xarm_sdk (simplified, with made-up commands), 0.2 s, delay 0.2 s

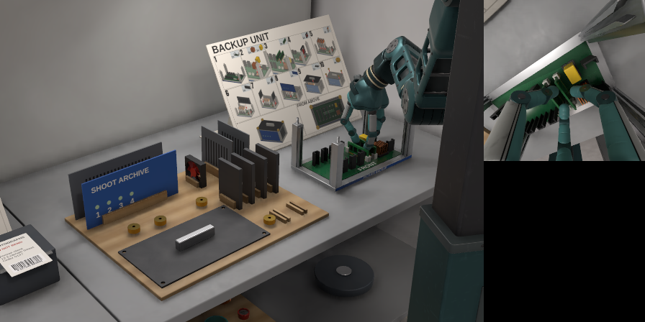R 562 -35 54, 3 0 -100, -56 -83 -1, 27, tips 0 -20 152, 17 10 152, -22 12 153. Base. Camera -926 556 816, 87 -17 -46, -19 -98 -1
arm.set_servo_cartesian([561.8, -34.8, 54.1, -179.3, -1.4, -33.8])
arm.set_gripper_position(153)
arm.move_thumb(0.0, -19.9, 152.3)
arm.move_index(17.3, 10.0, 152.3)
arm.move_middle(-21.6, 12.5, 153.2)
base.move(0.0, 0.0, 0.0)

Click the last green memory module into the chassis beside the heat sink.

arm.set_servo_cartesian([563.0, -40.2, 74.6, -179.3, -1.4, -33.9])
arm.set_gripper_position(66)
arm.move_thumb(0.0, -13.9, 152.3)
arm.move_index(13.3, 8.0, 152.3)
arm.move_middle(-9.9, 5.8, 152.2)
